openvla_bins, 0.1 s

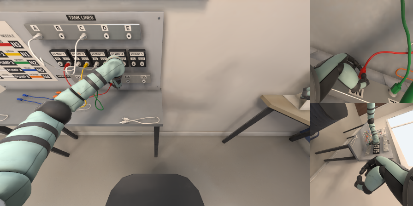R 443 -14 298, 12 23 97, -97 -20 16, 0, tips 15 30 91, 16 48 92, 5 36 63. L -273 -119 641, -78 -7 62, -49 -53 -69, 4, tips 16 -27 90, 15 -50 91, 5 -38 53. Base. Head 0 43. Camera 1371, 0 -65 -76

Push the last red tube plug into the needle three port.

128 128 128 128 128 128 1 128 128 128 128 128 128 128 128 128 128 128 128 128 128 128 0 128 127 128 128 129 128 128 128 128 128 128 128 128 128
